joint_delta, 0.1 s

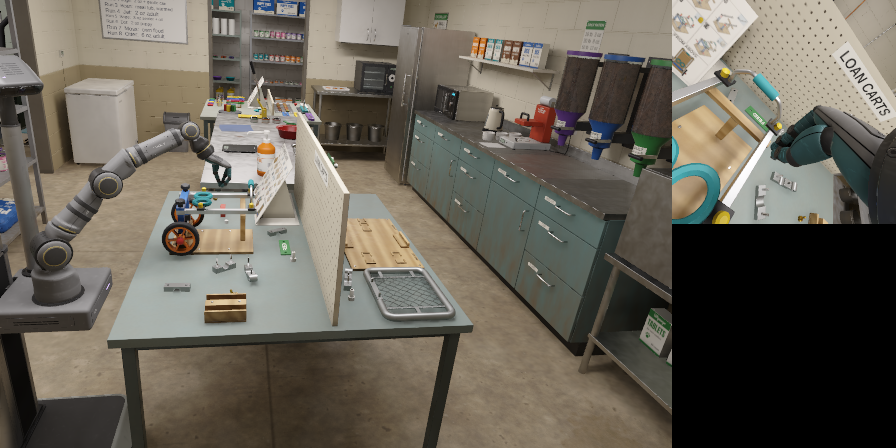R joints -29 35 -6 33 -12 78 24, 569 220 269, 0 0 -100, 100 1 0, 0, tips 12 34 105, 18 40 105, 3 41 105. Torso joints 453. Base. Camera 641 -1473 831, 19 90 -38, 98 -17 8

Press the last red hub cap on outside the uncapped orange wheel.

R500506500499500495501500t501504499i500501500m500499499 B500500500
